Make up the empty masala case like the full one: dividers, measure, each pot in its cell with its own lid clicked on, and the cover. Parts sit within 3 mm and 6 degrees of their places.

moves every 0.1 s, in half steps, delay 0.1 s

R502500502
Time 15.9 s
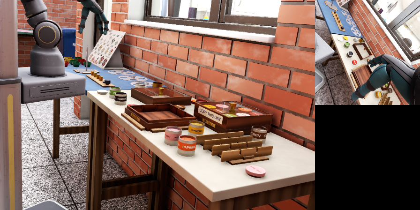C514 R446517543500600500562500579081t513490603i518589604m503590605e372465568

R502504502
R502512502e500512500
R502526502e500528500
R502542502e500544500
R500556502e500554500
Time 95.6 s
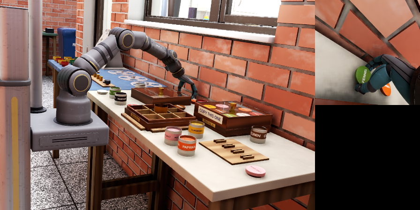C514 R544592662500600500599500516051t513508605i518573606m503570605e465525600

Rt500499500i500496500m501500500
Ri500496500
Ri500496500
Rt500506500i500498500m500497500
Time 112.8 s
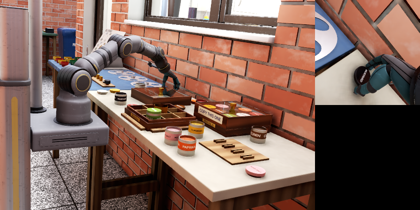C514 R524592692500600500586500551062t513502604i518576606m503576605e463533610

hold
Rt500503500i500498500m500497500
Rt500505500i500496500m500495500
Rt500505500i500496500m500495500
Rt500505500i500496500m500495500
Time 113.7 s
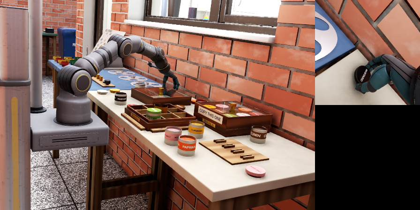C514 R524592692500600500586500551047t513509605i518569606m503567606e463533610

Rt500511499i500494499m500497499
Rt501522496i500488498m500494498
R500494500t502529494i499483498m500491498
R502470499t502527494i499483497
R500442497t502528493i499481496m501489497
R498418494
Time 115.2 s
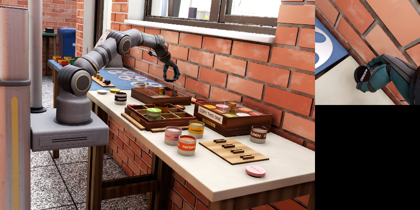C514 R523577691500600500586500551043t513511604i518568605m503566605e462529607

B492473500
B487459501
B484449501
B482443501
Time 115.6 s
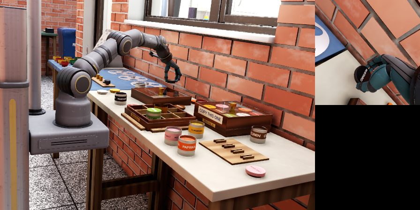C514 R525577679500600500586500551043t513511604i518568605m503566605e465529592

R499498498 B482441501
B482442501
B484449501
B487459501
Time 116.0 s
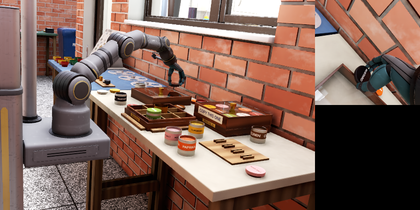C514 R529577657500600500586500552043t513511604i518568605m503566605e468529573

B492472500
B496487500
hold
hold
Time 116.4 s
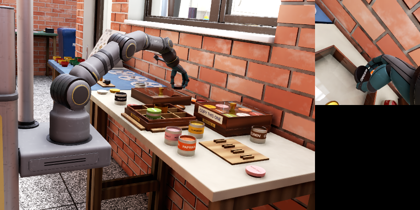C514 R531577644500600501586500552043t513511604i518568605m503566605e470529561

hold
hold
R498490497500498500500
R494480495500494500500
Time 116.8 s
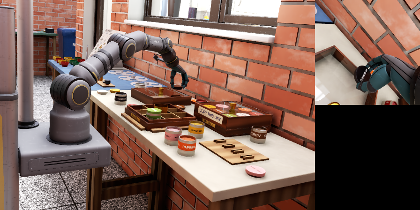C514 R531577645500600500586500552043t513511604i518568605m503566605e470529561

R479466485500486500500
R461458474500478500500
R432456458500470500500
R407460445500464500500
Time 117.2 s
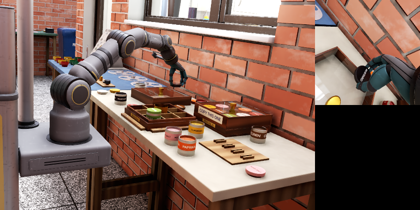C514 R528573643500600500582500557043t513511604i518568605m503566605e469525558

R390470432500460500500
R378480426500456500500
R376490423498454501500
R373496423498454501500
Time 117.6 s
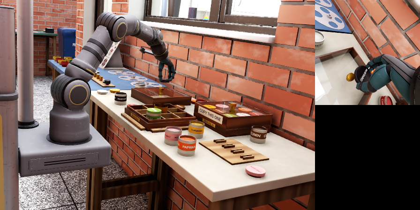C514 R510567633501600501567499575043t513511604i518568605m503566605e458507540

R374500424498454501500
R374502424498454501500
R377506425498456501500
R378510426498456501500
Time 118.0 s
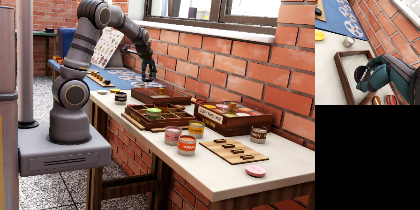C514 R493567622501600501549499587043t513511604i518568605m503566605e448501530

R387516432498460501500
R400520440498464501500
R427528455498474501500
R454532472
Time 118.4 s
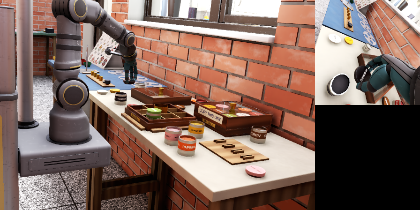C514 R474569611501600501528499596043t513511604i518568605m503566605e431499521

R476530485
R491522494500498503500
R498512497
hold
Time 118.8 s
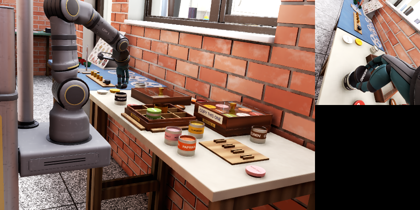C514 R468574608501600500522500598043t513511604i518568605m503566605e428500518

hold
hold
R503510498
R505522496
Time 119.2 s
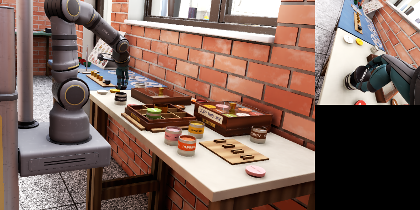C514 R468575608500600500522500598043t513511604i518568605m503566605e428500518

R505530496
R505532496
R504526499
R503520500
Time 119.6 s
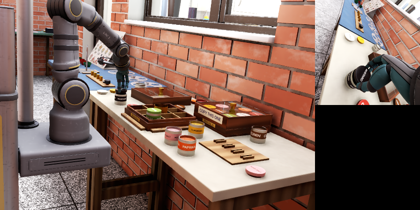C514 R468579607500600500522500598043t513511604i518568605m503566605e430499519

Rt503529493i499481497m500490498
hold
R502502499
hold
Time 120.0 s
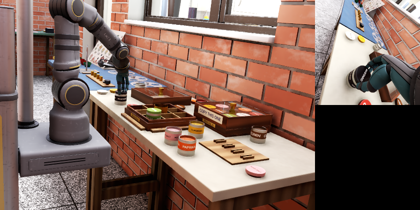C514 R468581607500600500522500598043t513511604i518568605m503566605e431499520

hold
R502496499
R502490499
R503488500
R503492500
R503500500
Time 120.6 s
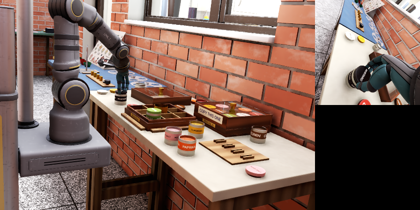C514 R468580607500600500522500598043t514511604i518568605m503566605e430499520

R502506499
R502508499
R502508499
hold
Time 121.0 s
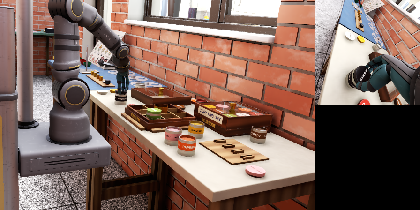C514 R469580607500600500522500598043t514511604i518568605m503566605e431499520

hold
hold
R502508499
R502514499t501529493
R502518499
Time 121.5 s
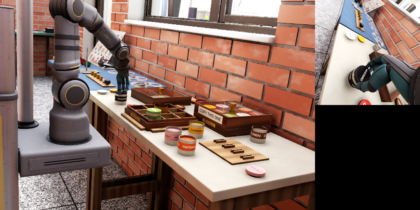C514 R469581607500600500522500598043t514511604i518568605m503566605e431499520

R502520499
hold
R503518500
hold
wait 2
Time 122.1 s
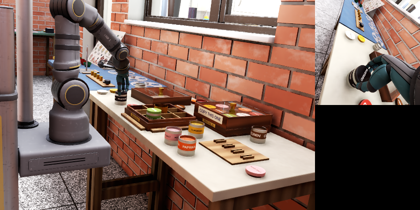C514 R469582607500600501522499598043t513511604i518568605m503565605e432499520

R500508500
R500498500
R500488500
R502476499500498500500
R508452497500490500500
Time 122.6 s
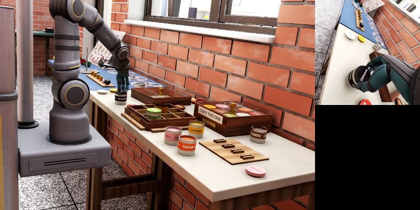C514 R469581607500600500522500598043t513511604i518568605m503566605e431499520

R517428490500482500500
R542414476500470500500
R570412460500462500500
R599428446500456500500
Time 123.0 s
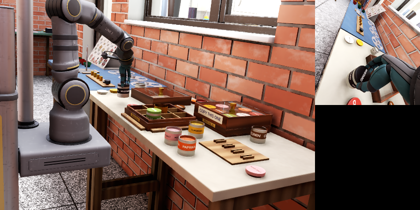C514 R472570605500600500511500599043t513511604i518568605m503566605e429500518

R618448435500454500500
R629470429500452500500
R632486427500452500500
R631498425500452500500
